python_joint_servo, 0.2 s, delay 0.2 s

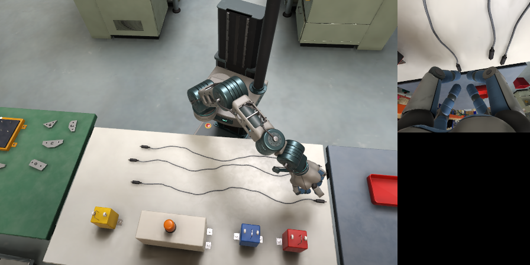R joints -5 -59 35 73 -29 44 -57, 358 562 95, -15 48 -86, -80 46 39, 26, tips 0 -22 157, 22 0 157, 0 22 157, -22 0 157. Torso joints 532. Base. Camera 849 421 1100, -42 -31 -85, -50 86 -7
arm.servo_j([-0.080, -1.027, 0.618, 1.282, -0.508, 0.775, -0.997])
arm.gripper.move(0.026)
arm.move_thumb(0.000, -0.022, 0.157)
arm.move_index(0.022, 0.000, 0.157)
arm.move_middle(0.000, 0.022, 0.157)
arm.move_ring(-0.022, 0.000, 0.157)
torso.move(0.532)
base.move(0.000, 0.000, 0.000)

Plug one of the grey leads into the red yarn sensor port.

arm.servo_j([-0.178, -0.891, 0.763, 1.119, -0.627, 0.729, -1.086])
arm.move_thumb(0.000, -0.023, 0.157)
arm.move_index(0.023, 0.000, 0.158)
arm.move_middle(0.000, 0.022, 0.158)
arm.move_ring(-0.023, 0.000, 0.158)
